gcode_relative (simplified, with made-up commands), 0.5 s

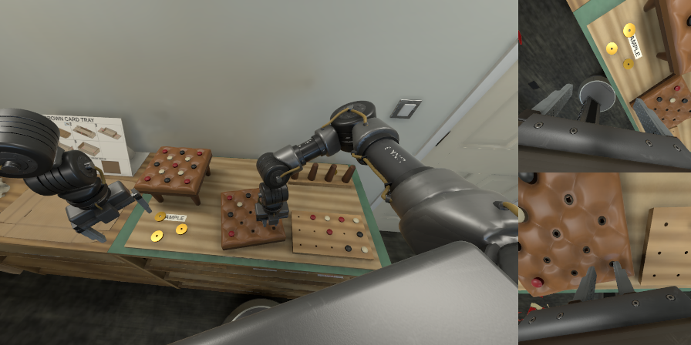R 414 -148 96, 0 0 -100, -15 -99 0, 32. L 440 271 284, 0 0 -100, 48 -88 0, 110. Base. Head -16 49. Camera 126 -21 746, 63 -18 -75, -27 -96 0

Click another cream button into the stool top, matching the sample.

T1 G91 G1 X-10.1 Y-119.2 Z-4.8 A0.0 B0.0 C0.0 S32.2
